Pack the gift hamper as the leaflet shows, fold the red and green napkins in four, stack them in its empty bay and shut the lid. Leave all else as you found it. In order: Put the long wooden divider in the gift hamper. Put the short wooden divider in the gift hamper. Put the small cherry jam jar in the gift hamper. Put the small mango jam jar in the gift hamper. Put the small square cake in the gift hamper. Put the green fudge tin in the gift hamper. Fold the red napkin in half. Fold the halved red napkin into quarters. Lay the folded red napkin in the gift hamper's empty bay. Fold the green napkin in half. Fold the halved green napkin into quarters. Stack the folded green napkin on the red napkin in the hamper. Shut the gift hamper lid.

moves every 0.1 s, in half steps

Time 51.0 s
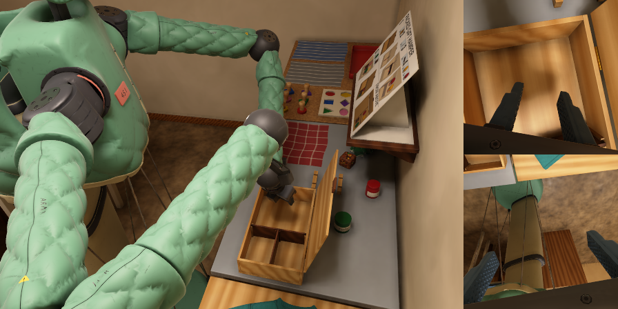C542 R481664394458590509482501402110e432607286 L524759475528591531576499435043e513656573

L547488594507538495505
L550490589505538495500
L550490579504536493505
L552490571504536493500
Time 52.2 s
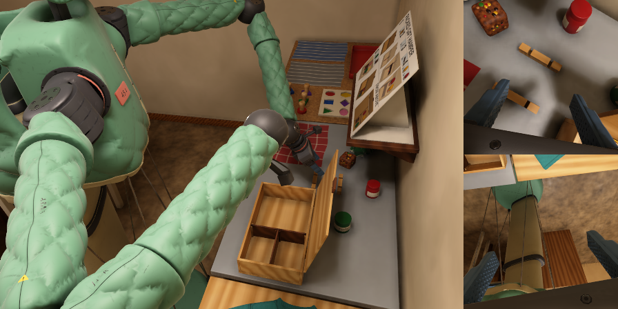C542 R481664394458590509482501402110e432608286 L563756511557582499498500400076e503632608

L571500501498538491500e486524515
L572504491498538491500e491532504
L577506484498538491500e492544498
L583512477497538493500e502546482
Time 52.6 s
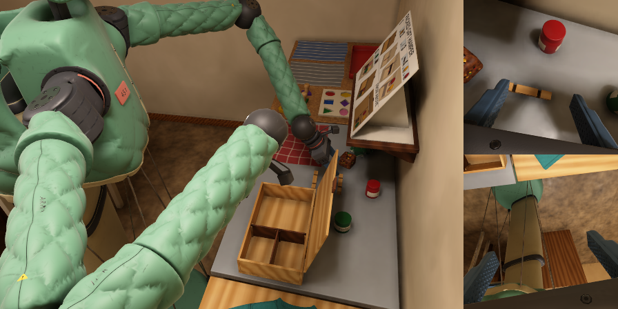C542 R481664394458590509482501402110e431608286 L579757509558579481470500405076e500639611

L585516476497536493500e511542468
L593524477495536493500e521538451
L587530484495530493500e527526442
L553518491497518495500e525512450
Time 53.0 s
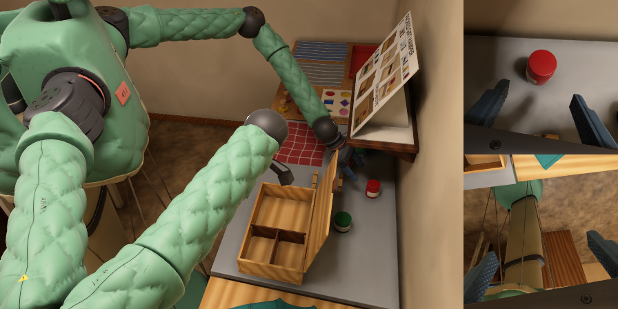C542 R481664394458590509482501402110e431608286 L599763505556576466448500415076e503645604

L517504498e512506474
Le508504483
hold
L498500500500498500497
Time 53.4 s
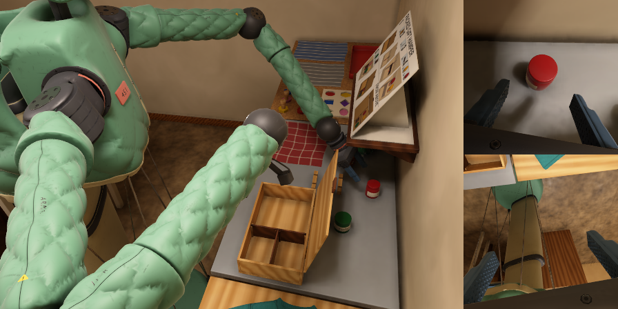C542 R481664394458590509482501402110e431607286 L600763505555575465447500415076e503646603

L512518490
L529536480
L534540475500500498497
L532534476
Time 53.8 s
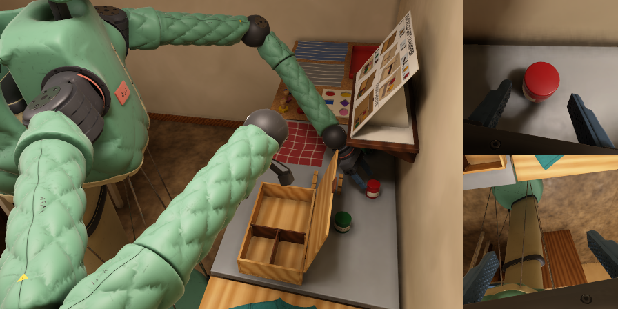C542 R481664394458590509482501402110e431608286 L605770501556575465447500415070e506650594

L529530482
L528526484
L516514491
hold
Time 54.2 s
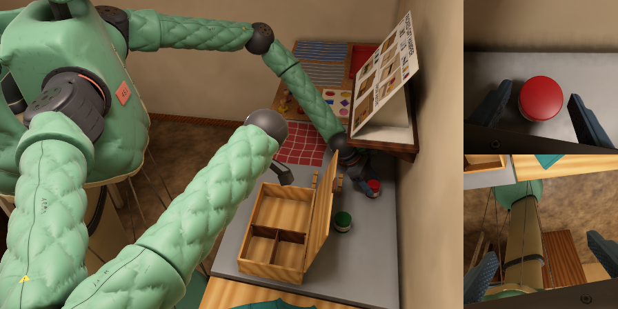C542 R481664394458590509482501402110e432607286 L611776497556575465447500415070e509654586

L495498503500500500497
hold
L496498501500500500497
hold
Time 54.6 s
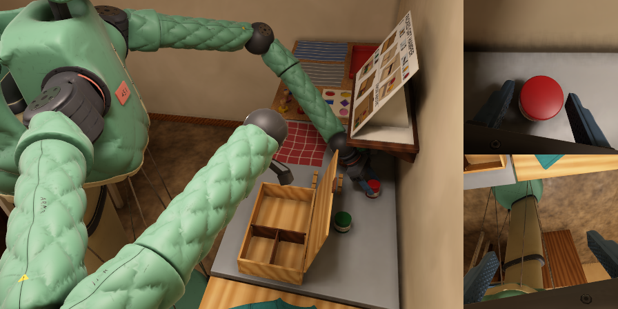C542 R481664394458590509482501402110e432607286 L611775497556575465447500415064e509654585

L496498501500500500497
hold
L496498501500500500497
hold
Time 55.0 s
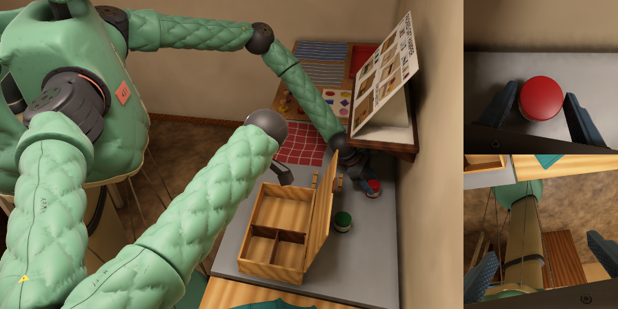C542 R481664394458590509482501402110e432607286 L611776497556575465447500415058e509654585

L496498501500500500497
hold
L496498501500500500497
hold
